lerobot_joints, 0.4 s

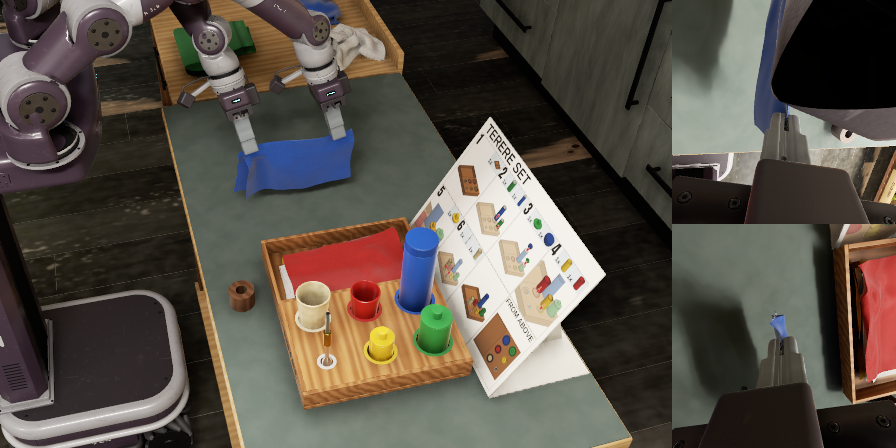R joints -12 51 7 75 -21 38 25, 597 -123 180, 22 -18 -96, 2 -98 19, 2. L joints -38 15 54 73 25 18 18, 419 -128 180, 20 -33 -92, 2 -94 34, 2. Torso joints 721. Base. Camera 232 -1383 1158, 20 70 -68, 96 -26 2
{"right_j1.pos": -12.3, "right_j2.pos": 51.1, "right_j3.pos": 6.8, "right_j4.pos": 75.2, "right_j5.pos": -20.9, "right_j6.pos": 38.3, "right_j7.pos": 25.4, "right_grip.pos": 2, "left_j1.pos": -37.9, "left_j2.pos": 15.1, "left_j3.pos": 54.0, "left_j4.pos": 72.7, "left_j5.pos": 25.3, "left_j6.pos": 18.5, "left_j7.pos": 18.2, "left_grip.pos": 2, "t1.pos": 720.8, "forward.pos": 0.0, "left.pos": 0.0, "turn_left.pos": 0.0}

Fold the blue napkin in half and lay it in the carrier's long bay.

{"right_j1.pos": -7.2, "right_j2.pos": 51.8, "right_j3.pos": 6.8, "right_j4.pos": 73.9, "right_j5.pos": -24.8, "right_j6.pos": 38.5, "right_j7.pos": 22.8, "right_grip.pos": 0, "left_j1.pos": -41.1, "left_j2.pos": 21.8, "left_j3.pos": 52.6, "left_j4.pos": 63.8, "left_j5.pos": 31.9, "left_j6.pos": 18.1, "left_j7.pos": 16.6, "left_grip.pos": 0, "t1.pos": 720.8, "forward.pos": 0.0, "left.pos": 0.2, "turn_left.pos": 0.0}
